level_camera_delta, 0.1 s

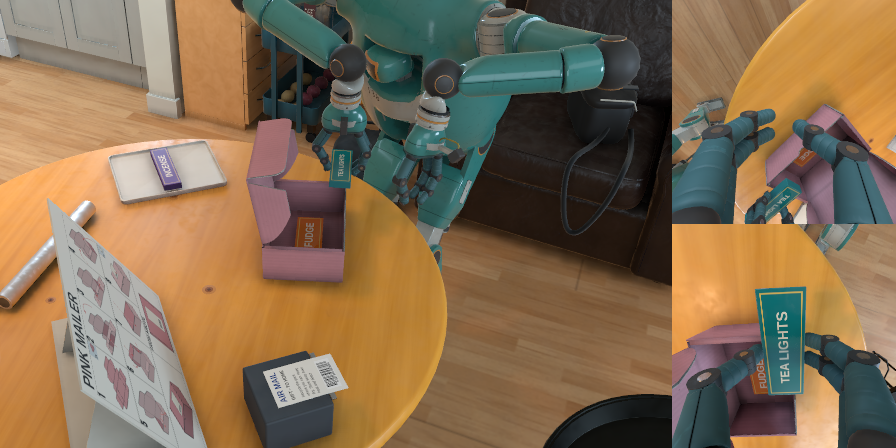R 45 848 1328, -1 100 1, 100 1 -4, 39, tips 0 -29 145, 12 28 146, -12 28 146. L 177 810 1171, -15 98 -14, -74 -21 -64, 19, tips 0 18 145, 12 -17 147, -12 -17 147. Base. Camera 970, 2 60 80, 100 -4 0

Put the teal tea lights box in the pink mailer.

R486504441499500500486t500515496i500487497m500487497 L500500500500500500499t500500500i500499500m500500500 B500500500
